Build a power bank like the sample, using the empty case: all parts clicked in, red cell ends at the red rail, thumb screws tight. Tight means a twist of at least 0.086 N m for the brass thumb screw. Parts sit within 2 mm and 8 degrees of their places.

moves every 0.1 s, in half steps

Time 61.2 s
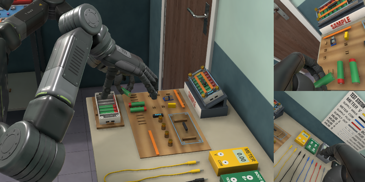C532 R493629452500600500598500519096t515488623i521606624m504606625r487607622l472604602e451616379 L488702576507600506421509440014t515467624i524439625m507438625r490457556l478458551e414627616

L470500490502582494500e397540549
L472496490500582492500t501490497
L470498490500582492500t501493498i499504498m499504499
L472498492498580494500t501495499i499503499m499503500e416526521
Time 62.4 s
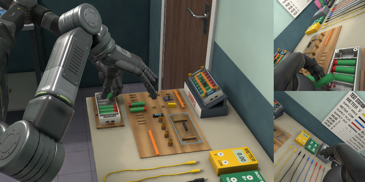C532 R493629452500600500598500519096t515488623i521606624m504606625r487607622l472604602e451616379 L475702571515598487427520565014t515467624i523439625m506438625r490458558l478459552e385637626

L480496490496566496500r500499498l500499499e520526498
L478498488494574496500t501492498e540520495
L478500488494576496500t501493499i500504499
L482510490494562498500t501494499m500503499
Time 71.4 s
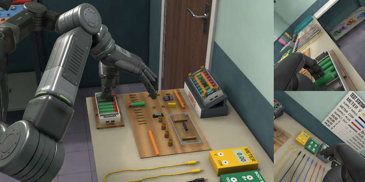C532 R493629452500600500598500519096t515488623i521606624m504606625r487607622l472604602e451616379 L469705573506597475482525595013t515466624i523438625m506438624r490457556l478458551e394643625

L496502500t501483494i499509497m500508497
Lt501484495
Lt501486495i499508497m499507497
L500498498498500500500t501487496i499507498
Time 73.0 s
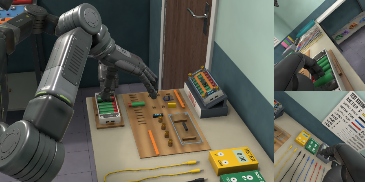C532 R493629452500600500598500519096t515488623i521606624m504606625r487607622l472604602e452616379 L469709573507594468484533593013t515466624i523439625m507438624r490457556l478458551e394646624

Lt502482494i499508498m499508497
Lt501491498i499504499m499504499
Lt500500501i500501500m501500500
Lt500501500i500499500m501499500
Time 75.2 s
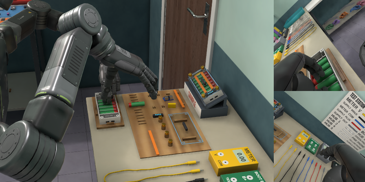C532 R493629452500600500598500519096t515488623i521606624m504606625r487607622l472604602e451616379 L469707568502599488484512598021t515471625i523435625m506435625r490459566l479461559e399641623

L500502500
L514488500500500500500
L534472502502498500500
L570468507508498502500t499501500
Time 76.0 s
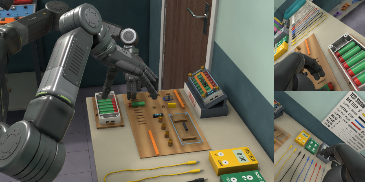C532 R494629452500600500598500519096t515488623i521606624m504606625r487607622l472604602e451616379 L495704571500600498482502598022t515472625i523435625m506435625r490459566l478461559e419639614

L546538505506498500500
L516528502
L502512502502500498500
hold
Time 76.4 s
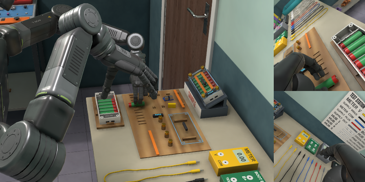C532 R493629452500600500598500519096t515488623i521606624m504606625r487607622l472604602e451616379 L499709571500600499481501598021t515471625i523435625m506435625r490459566l478461559e426641610

L498498500
hold
hold
L498508498t500502500i500498501m500498500
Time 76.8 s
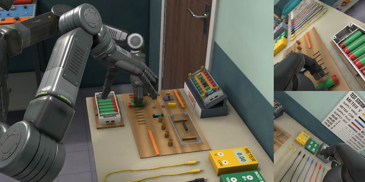C532 R494629452500600500598500519096t515488623i521606624m504606625r487607622l472604602e451616379 L499709571500600499481500598021t515471625i523435625m506435625r490459566l478461559e425641610

L498518498502502500500
L498524498i500499500
L500522500
L498514500
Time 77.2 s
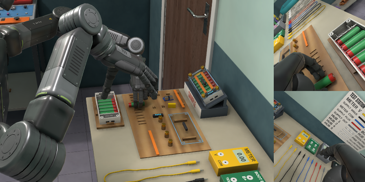C532 R494629452500600500598500519096t515488623i521606624m504606625r487607622l472604602e451616379 L499714571500600500482500598025t514473625i523434625m506433625r490459566l478461559e426643609

L498508500
hold
hold
hold
Lt501495500i500505500m500505500
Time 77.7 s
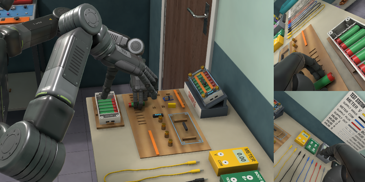C532 R493629452500600500598500519096t515488623i521606624m504606625r487607622l472604602e451616379 L499715571500600500482500598025t514473625i523434625m507433625r490459566l478461559e426644609

Lt501488497i500505499m500505498r500500499
Lt503473490i499512496m499512495r500500497l501499498
Lt504463482i498517493m499517492
Lt503473489i498513495m499513495r500500497l501500497
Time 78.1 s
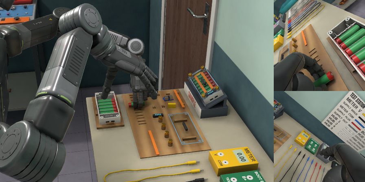C532 R493629452500600500598500519096t515488623i521606624m504606625r487607622l472604602e451616379 L499715571500600500482500598012t515465623i524438625m507438624r490459563l479460557e426644609

Lt503473488i497515495m499514494r500500497l500500498
L498496498t503474489i497514495m499513494l500500498
L500494498t503477491i498511496m500511495r500500497l500500498
L498480500500498500500t502481493i499509497m500509497l500499498
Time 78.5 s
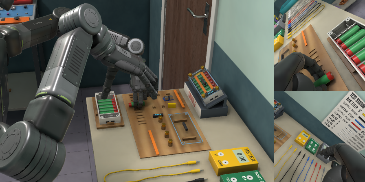C532 R493629452500600500598500519096t515488623i521606624m504606625r487607622l472604602e451616379 L499714571500600500482500598013t515466623i523438625m507438624r490460560l479460554e426644609

L498456500500496500500t502484494i500508497m500507497r500499497l500499498
L490438502500480498500t501486496i500507498l500499498
L482436502500452498500t501488496m499506497r500499498l500499498e443450535
L472454508500430500500i499506498
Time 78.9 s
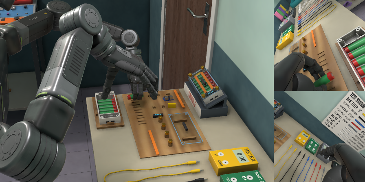C532 R494629452500600500598500519096t515488623i521606624m504606625r487607622l472604602e451616379 L497704572500600501462499593013t515466624i524438625m506438624r490459557l478459552e421638613

L470474506500420500500t501488496m499505498r499499499
L470492506500422500500t501487496i499507498m500506498
L474496504498426500500t501484494i499508497m500508497r500499499e452458517
L474496504498430500500t502482494i498509497r500499499e464456505
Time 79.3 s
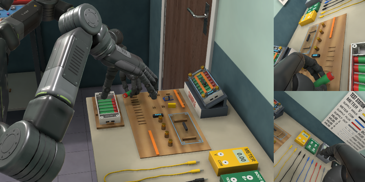C532 R493629452500600500598500519096t515488623i521606624m504606625r487607622l472604602e451616379 L493702573500600501425499567013t515466624i524438625m506438625r490458556l478458551e408630619

L476496502498434500500t502483494e472470506
L476496502498438500500m499509496e472498512
Re500500500 L474500502500436500500e476524514
Re500500500 L474498506500426500500e482532512
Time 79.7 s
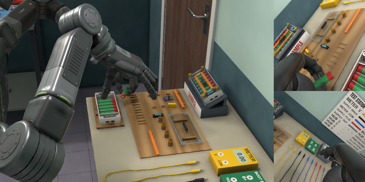C532 R493629452500600500598500519096t515488623i521606624m504606625r487607622l472604602e451616379 L487702573499600500403499524013t515466624i523438625m506438624r490457556l478458551e402628621

L474496506500420500500t502482494i499510497
L474496506500416500500t502481494
L472496506500416498500
L470498506502416498500t501482494
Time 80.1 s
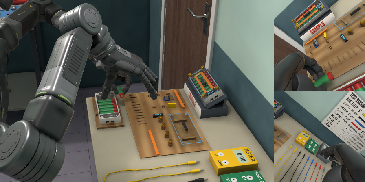C532 R493629452500600500598500519096t515488623i521606624m504606625r487607622l472604602e451616379 L483702575500600499403500476013t515466624i523438625m506438624r490457556l478458551e403632621

L470498506502418500500t501485494i499509497m500508497e548496481
L470498504500416502500t501487496i499508498m500507498e556490475
L470498504500418502500t501488496i499507498m500506498e558490471
L470498506500418502500t501489497e556496471
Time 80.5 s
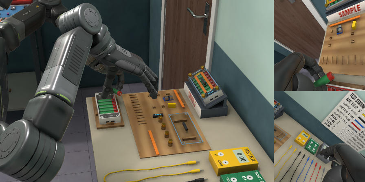C532 R493629452500600500598500519096t515488623i521606624m504606625r487607622l472604602e451615379 L477702576501600499435500424013t515466624i523438625m506438625r490457556l478458551e412631618

L470500506500418502500t501490497i499506498m500505498e554492471
L470500506500416502500t500491497i500505498e552492469
L472496506500418502500m500504498e546494469
L468500504500418502500t501492498i500504499
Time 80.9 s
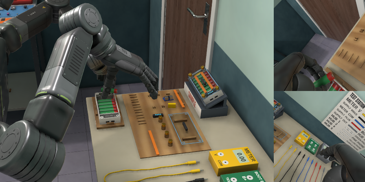C532 R494629452500600500598500519096t515488623i521606624m504606625r487607622l472604602e451616379 L471702577501600499485500401014t515467624i524438625m507438625r490457556l478458551e421630612

L472508504500426502500t501489497i499505499m499505498
L480516504500446502500t501486495i499507498m499507497
L488520502500468502500t501486496
L492512502500486502500t501487496
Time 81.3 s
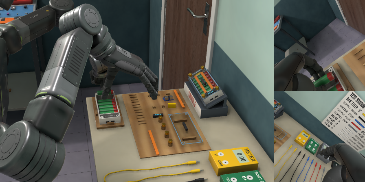C532 R494629452500600500598500519096t515488623i521606624m504606625r487607622l472604602e451616379 L468705578501600500518500402013t515466624i524438625m506438625r490457556l478458551e425633610

hold
hold
Lt501488497i499506498m500506498
L500498500502500500500t501489497
L500504498514502502500
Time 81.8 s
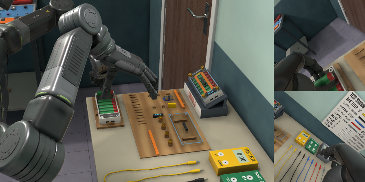C532 R493629452500600500598500519096t515488623i521606624m504606625r487607622l472604602e451616379 L468705578500600500519500402014t515467624i524438625m506438625r490457556l478458551e426633610

L500508496526502506500t501490497i499505499m500505498e545490463
L500510496524502506500t501492498e543486463
L500504498t501493498i499504499m500504499e524482476
L498504500t501494498i499503499m500503499e510490488
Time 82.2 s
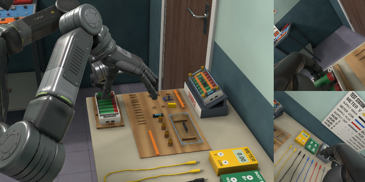C532 R494629452500600500598500519096t515488623i521606624m504606625r487607622l472604602e451616379 L468707578497599513517514402014t515467624i524438625m506438625r490457556l478458551e432632604

Lt501495499m500502499e504496494
L498500500t501496499r500500501l501500501
Lt501494499m500503499
L498500500t501493498
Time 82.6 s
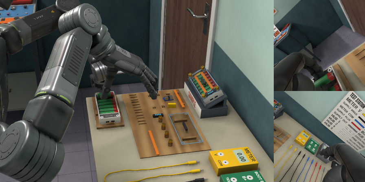C532 R493629452500600500598500519096t515488623i521606624m504606625r487607622l472604602e451616379 L468708578497599513517514402015t515467624i523438625m507437625r490457557l478458552e433631603

Li500504499m500504499
L498500500l500500499
Lt500495499
hold
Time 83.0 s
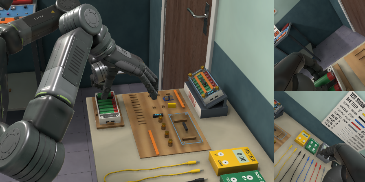C532 R493629452500600500598500519096t515488623i521606624m504606625r487607622l472604602e451616379 L468708578497599513517514402014t515467624i524438625m507437625r490457557l478458551e432631603

Lt500497499i499502499m500502499
Lt500499500i500501500m500501500l500500501
Lt500501500i500499500m500499500
Lt500502500i500498500m500498500
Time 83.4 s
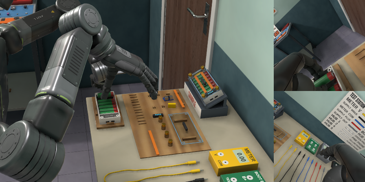C532 R493629452500600500598500519096t515488623i521606624m504606625r487607622l472604602e451616379 L468708578497599513517514402015t515467624i524437626m507437626r490457557l478458552e432631603

Lt500503500i500498500m500498500
hold
Lt500504501
hold
L498496498496500498500t500505501
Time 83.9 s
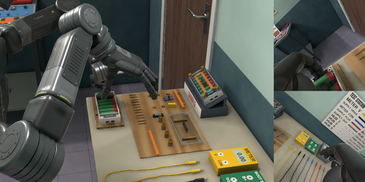C532 R493629452500600500598500519096t515488623i521606624m504606625r487607622l472604602e451616379 L468708578497599513517514402018t515467624i524435626m507435626r490457557l478458552e432631603

L498492498488500496500
L498488494476500494500
L500488490462500491500t500506501
L500492488462500493500t500502500r500500502l500500501
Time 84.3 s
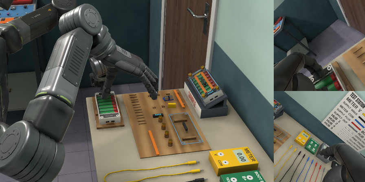C532 R494629452500600500598500519096t515488623i521606624m504606625r487607622l472604602e451616379 L468707577500600503517503402022t515471625i524435626m507435626r490457557l478458552e427631608

L500498488476500496500r500502504l501502503
L500504490t500499500m499500500r500500504l500501503
L500506494r500501505l501502505
L500506498r500501505
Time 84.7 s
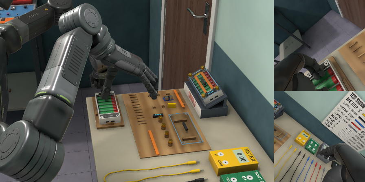C532 R494629452500600500598500519096t515488623i521606624m504606625r487607622l472604602e451616379 L468707574502599488517488402022t515472625i524435626m506434626r490458562l478460556e424632610

L498504500
L498506500l500500501
Ll500500501
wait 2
L498494498
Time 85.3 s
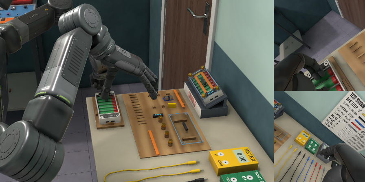C532 R493629452500600500598500519096t515488623i521606624m504606625r487607622l472604602e451616379 L468707574503599489517489402022t515472625i524435625m506435625r490459566l479461559e424632610

L498482498
L498472500
L498470500
L496480500
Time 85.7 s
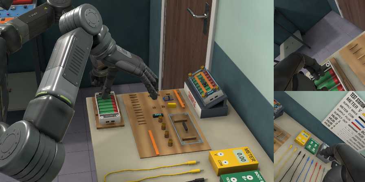C532 R494629452500600500598500519096t515488623i521606624m504606625r487607622l472604602e451616379 L468703574502599488517488402022t515472625i524434626m506435626r490459566l479461559e423630611

hold
hold
hold
Lt500501500i500498500m500500499
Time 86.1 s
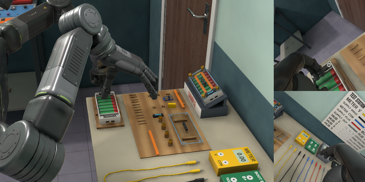C532 R494629452500600500598500519096t515488623i521606624m504606625r487607622l472604602e451616379 L468702574502599488517488402022t515472625i524434626m506435626r490459566l479461559e423630611

Lt499510501i499488502m499508494
Lt499524502i497474502m499521476
Lt500533499i494468499m500521460
Lt501529497i495474496m501511464
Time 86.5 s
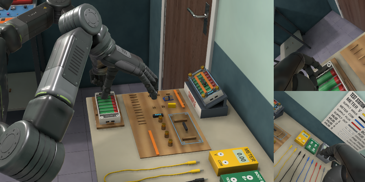C532 R493629452500600500598500519096t515488623i521606624m504606625r487607622l472604602e451616379 L468702574502599488517488402041t514489627i522414628m505452608r490459566l479461559e423630611

Li494487496m501500477
Lt500508498m501499490
Lm500500495
Li500499500m500500498
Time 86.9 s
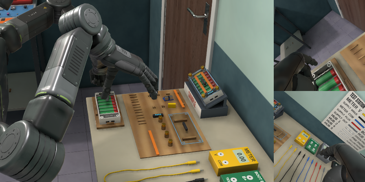C532 R493629452500600500598500519096t515488623i521606624m504606625r487607622l472604602e451616379 L468702574502599488517488402071t515512623i515395624m506457575r490459566l479461559e423630611

hold
hold
hold
L520498498500516500500t500490502i500505502e510490490
L546498497502534500500t500485502i500511502
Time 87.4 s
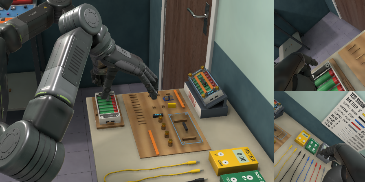C532 R493629452500600500598500519096t515488623i521606624m504606625r487607622l472604602e451616379 L471703574501599488511488401064t515506624i515397625m506456575r490459566l479461559e423629610

L574496495504556500500t500486500i500511501
L588498493506568498500t500490500i500512500
L596498493506576498500t500491500i500511500
L600498493506578498500t500488500i500512500e518496484
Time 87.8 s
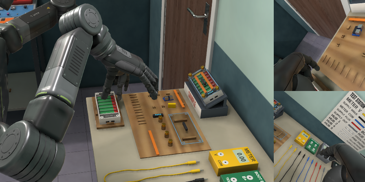C532 R494629452500600500598500519096t515488623i521606624m504606625r487607622l472604602e451616379 L485703573497600491473491404044t515493625i515412626m506456575r490459566l479461559e428628607

L600496495504578496500t500489500i500511500e514494486
L600496493504578494500t500491500i500510500
L600498493504578494500t500492499i500510499m500500499
L600498493504578494500t500502500i500502500m500500499
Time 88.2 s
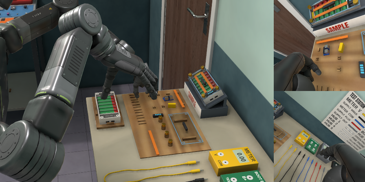C532 R493629452500600500598500519096t515488623i521606624m504606625r487607622l472604602e451615379 L507703571495600497425494435022t515479624i515427625m506456574r490459566l479461559e431628604

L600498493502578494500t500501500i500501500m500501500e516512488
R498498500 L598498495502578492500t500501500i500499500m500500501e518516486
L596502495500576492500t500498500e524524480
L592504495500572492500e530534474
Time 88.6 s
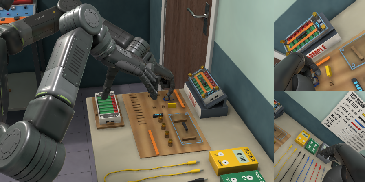C532 R494629452500600500598500519096t515488623i521606624m504606625r487607622l472604602e451616379 L527703570497600500402497480024t515481624i516426625m506457575r490459566l479461559e435631601

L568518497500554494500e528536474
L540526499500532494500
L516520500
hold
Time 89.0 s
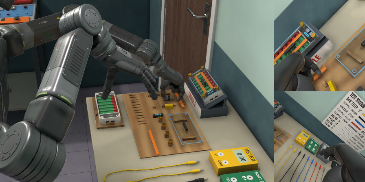C532 R494629452500600500598500519096t515488623i521606624m504606625r487607622l472604602e451616379 L535707570500600501400500500024t515480625i516426625m506456575r490459566l479461559e439637597

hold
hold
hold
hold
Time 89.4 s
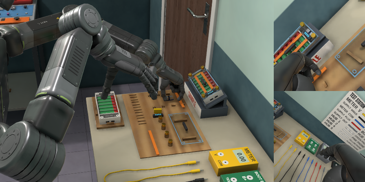C532 R494629452500600500598500519096t515488623i521606624m504606625r487607622l472604602e451616379 L535707570500600500400500500024t515480625i516426625m506456575r490459566l479461559e439637597

hold
L486486492
L468476480
L443478463500498500500
L427492451
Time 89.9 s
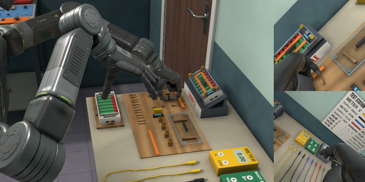C532 R494629452500600500598500519096t515488623i521606624m504606625r487607622l472604602e451616379 L529704566500600500400500500024t515480625i516426625m506456575r490459566l479461559e436634600

L435508455500496500500
L456518471e492498508
L480518488
L492508496
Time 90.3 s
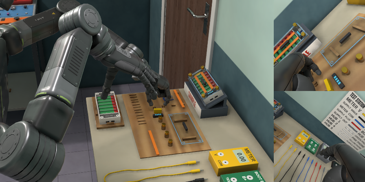C532 R493629452500600500598500519096t515488623i521606624m504606625r487607622l472604602e451616379 L520707560501600501400501498024t515480625i516426625m506456575r490459566l479461559e434633603

hold
hold
hold
hold
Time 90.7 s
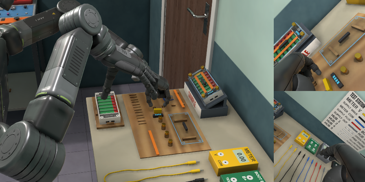C532 R493629452500600500598500519096t515488623i521606624m504606625r487607622l472604602e451616379 L520707560500600500400500498024t515480625i516426625m506456575r490459566l479461559e434634603

L498508502
L498518502
L498524502498498502500
L498520500
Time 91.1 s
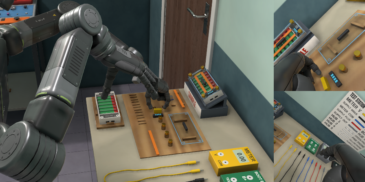C532 R494629452500600500598500519096t515488623i521606624m504606625r487607622l472604602e451616379 L520711560500600500400500497024t515480625i516426625m506456575r490459566l479461559e434635602

L498514500500500500500
L498508500
hold
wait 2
Lt500495500i500504500
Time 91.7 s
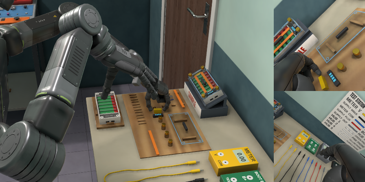C532 R493629452500600500598500519096t515488623i521606624m504606625r487607622l472604602e451616379 L520713560500600500400500498024t515480625i516426625m506456575r490459566l479461559e434637602

hold
Lt500495500i500504500
Lt500499500i499500500
Lt501489497i501510498m500500498r500500499l500500499
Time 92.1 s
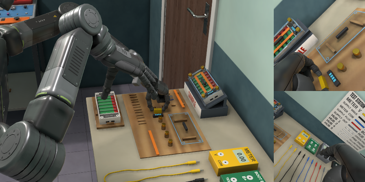C532 R494629452500600500598500519096t515488623i521606624m504606625r487607622l472604602e451616379 L520713560500600500400500498017t516475625i515430625m506456575r490459566l479461559e434637602

Lt499499500i499501500m500500499r500500501l500500501
Lt500493499i501506499r500501500l501500500
Lt501483495i502517495m500500498r500500498l501499498
Lt503475491i504525491m500500497r500500497l501500497
